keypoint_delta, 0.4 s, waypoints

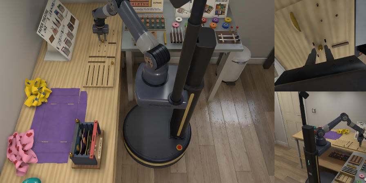R -259 1244 1306, 0 100 0, 100 0 -1, 30. Base. Camera 1293, 0 83 56, 100 0 0

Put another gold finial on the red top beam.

R500519500501500500501500500 B500500500
